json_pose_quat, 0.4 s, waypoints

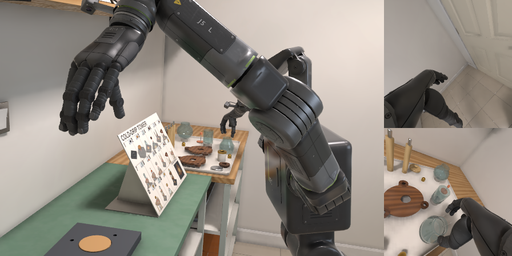R 109 -923 108, 1 -1 -100, 47 -88 1, 61, tips 15 9 124, 24 85 125, 6 85 125, -10 40 66, -22 39 60. L 518 480 468, 0 0 -100, -47 -88 0, 96, tips 15 12 123, 21 -106 124, 4 -106 125, -13 -107 122, -28 -104 102. Base. Camera 404 1067 597, -5 -97 -23, -100 4 6
{"right": {"position": [0.109, -0.923, 0.108], "rotation": [0.007, 0.971, 0.241, 0.002], "gripper": 0.061, "thumb": [0.015, 0.009, 0.124], "index": [0.024, 0.085, 0.125], "middle": [0.006, 0.085, 0.125], "ring": [-0.010, 0.040, 0.066], "little": [-0.022, 0.039, 0.060]}, "left": {"position": [0.518, 0.480, 0.468], "rotation": [0.002, -0.970, 0.244, -0.001], "gripper": 0.096, "thumb": [0.015, 0.012, 0.123], "index": [0.021, -0.106, 0.124], "middle": [0.004, -0.106, 0.125], "ring": [-0.013, -0.107, 0.122], "little": [-0.028, -0.104, 0.102]}, "base": [0.000, 0.000, 0.000]}

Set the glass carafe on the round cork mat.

{"right": {"position": [0.110, -0.921, 0.108], "little": [-0.021, 0.039, 0.059]}, "left": {"position": [0.518, 0.481, 0.467]}}
